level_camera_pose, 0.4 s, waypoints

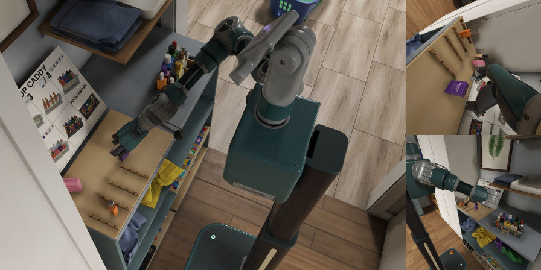R -197 1228 738, -50 81 30, -50 1 -86, 54, tips 15 12 124, 24 81 125, 7 82 125, -10 40 66, -21 39 59. Base. Camera 1321, 5 84 54, 100 -6 0
R451807434450581530450501414054t500500500i500500500m500500500r500500500l500500500 B500500500

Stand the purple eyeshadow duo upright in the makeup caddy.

R451815434449581530450500414054r500500499
